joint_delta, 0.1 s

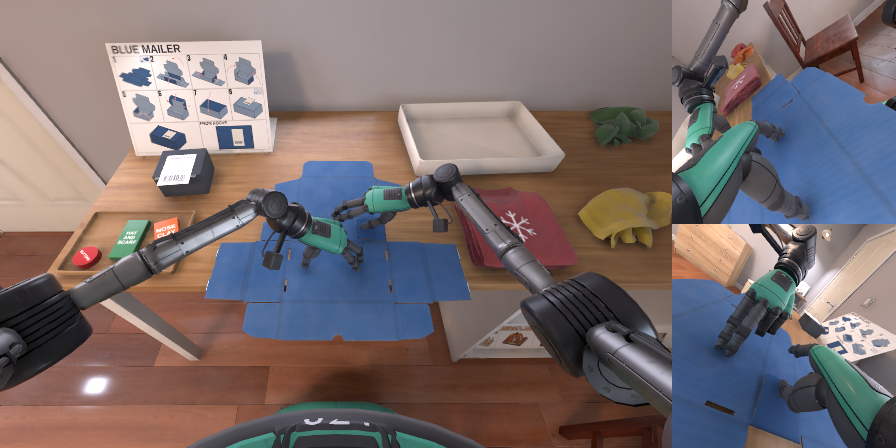R joints 41 16 -30 50 87 -70 -88, 533 -70 19, 3 33 -95, 10 94 33, 58, tips 15 52 118, 23 122 116, 4 127 121, -10 40 66, -21 39 60. L joints 43 30 -64 85 79 -56 -55, 431 12 15, 3 -3 -100, 1 100 -3, 96, tips 15 11 123, 24 -106 124, 6 -107 126, -10 -40 66, -21 -39 60. Torso joints 316. Base. Head 0 49. Camera 98 1 586, 62 0 -79, 0 -100 0

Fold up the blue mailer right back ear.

R510530490543531476530501t502498501i500500500m500499500r500500500l500500500 L504485486478482496511500t500497501i499500500m497496501r500500500l500500500 B500500500 E500499
